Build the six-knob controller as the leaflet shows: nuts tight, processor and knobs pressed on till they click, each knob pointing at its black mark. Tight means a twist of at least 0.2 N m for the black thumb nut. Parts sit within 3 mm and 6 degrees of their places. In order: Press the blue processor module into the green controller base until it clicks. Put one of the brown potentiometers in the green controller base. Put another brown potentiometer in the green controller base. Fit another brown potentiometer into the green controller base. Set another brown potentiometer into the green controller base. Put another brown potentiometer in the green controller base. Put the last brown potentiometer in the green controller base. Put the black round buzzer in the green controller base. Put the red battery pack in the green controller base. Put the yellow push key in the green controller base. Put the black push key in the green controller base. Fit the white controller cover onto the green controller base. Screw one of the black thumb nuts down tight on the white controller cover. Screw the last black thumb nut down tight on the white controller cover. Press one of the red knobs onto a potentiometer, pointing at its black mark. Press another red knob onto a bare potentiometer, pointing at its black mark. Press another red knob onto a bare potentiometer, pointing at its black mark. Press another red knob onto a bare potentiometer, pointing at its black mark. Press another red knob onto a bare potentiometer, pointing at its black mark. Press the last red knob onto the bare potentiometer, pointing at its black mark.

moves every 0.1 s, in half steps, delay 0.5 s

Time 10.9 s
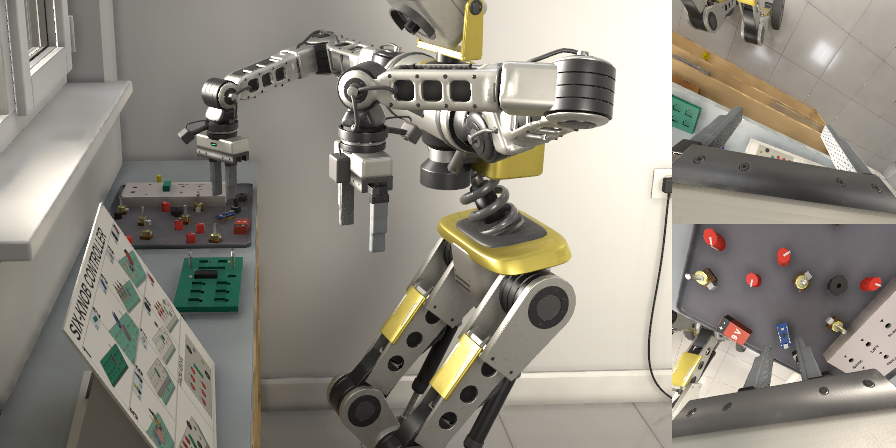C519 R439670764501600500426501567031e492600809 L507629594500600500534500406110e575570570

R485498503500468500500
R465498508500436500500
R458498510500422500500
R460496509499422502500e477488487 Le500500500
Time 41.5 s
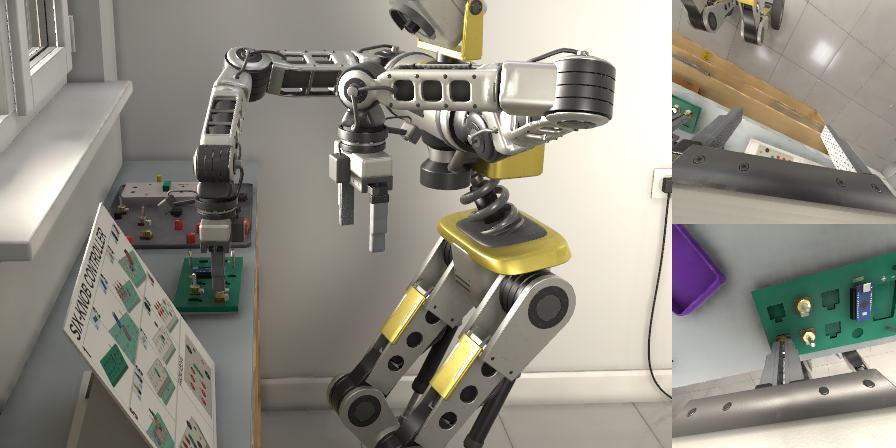C519 R448673647500600500496500600005e456594715 L507629593500600500534500406110e575570570

R500502500500500500506
hold
hold
hold
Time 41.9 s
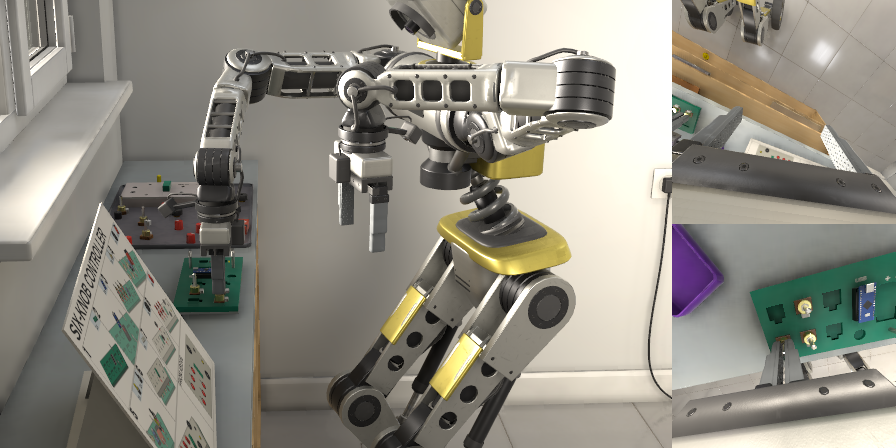C519 R448674647500600500496500600005e456594715 L507629593500600500534500406110e575570570

hold
R498464503500496500500
R493432512501488498500
R479434542501466496500
R463458572502442494508
R451478594502424494500
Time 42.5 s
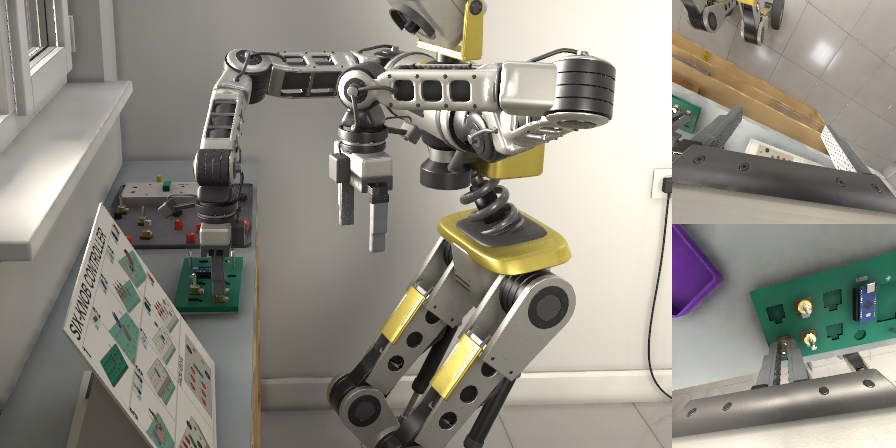C519 R448674647500600500496500600011e456594715 L507629593500600500534500406110e575570570

R447492601503414493500
R445500604505412494500
R445504604507412495500
R445504604507410495500
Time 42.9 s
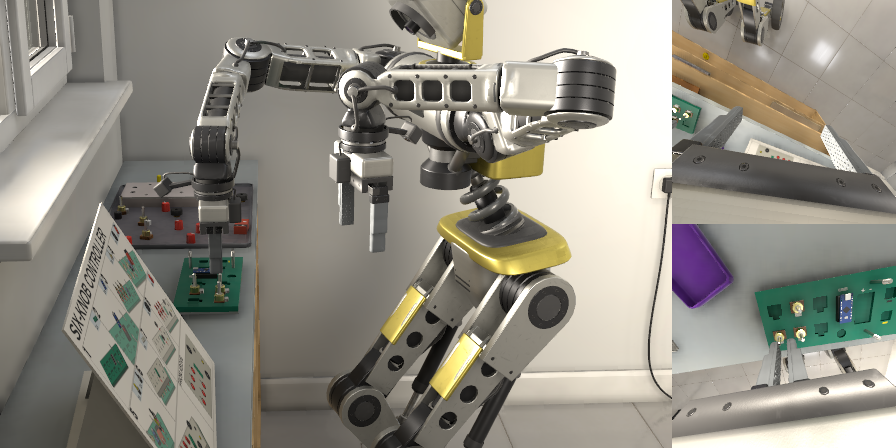C519 R445662653501600500478500598011e453588724 L507629593500600500534500406110e575570570

R445504604508410496500e503498561
R442504605508412499500e507494562
R443502603507412501500
R440502603507410501500
